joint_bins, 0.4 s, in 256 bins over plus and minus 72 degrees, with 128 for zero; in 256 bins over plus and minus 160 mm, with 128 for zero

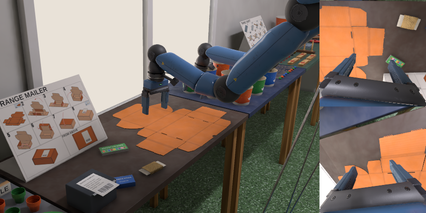R joints 4 36 58 5 -82 -91, 685 -234 854, 20 8 -98, -98 5 -20, 94. L joints -3 33 77 -2 -109 -9, 621 195 925, 2 3 -100, 19 98 3, 94. Torso joints 696. Base. Camera -217 1376 1513, 53 -76 -37, -82 -57 1

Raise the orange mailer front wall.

129 129 106 130 155 122 151 128 130 104 125 165 61 136 128 128 128 128
